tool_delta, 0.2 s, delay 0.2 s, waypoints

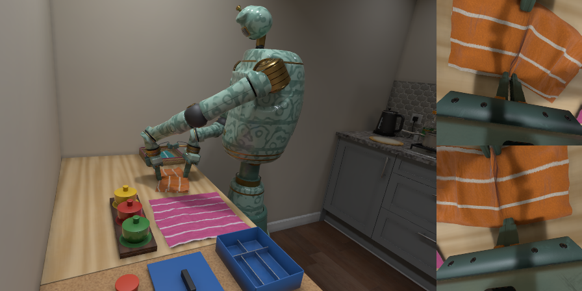R -110 522 1206, -19 98 -11, -43 2 90, 0. L -231 523 1150, 20 98 9, 42 0 -91, 6. Base. Camera 537, 3 28 96, 99 -10 0

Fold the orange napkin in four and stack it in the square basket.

R501499496500500500515 L500500502501499500499 B500500500
